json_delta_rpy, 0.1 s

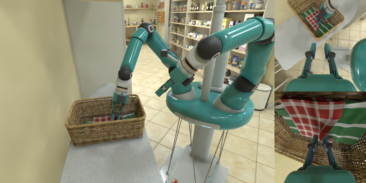R 556 -311 941, 46 3 -89, -66 67 -33, 16. L 519 -75 1145, 6 -64 -77, -100 -9 0, 27. Camera 1051 191 1426, -73 -53 -43, -58 82 -3

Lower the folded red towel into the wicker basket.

{"right": {"position": {"x": 0.1, "y": 0.4, "z": -1.6}, "rotation": {"roll": 0.1, "pitch": 0.6, "yaw": 0.0}, "grip": 0.09}}
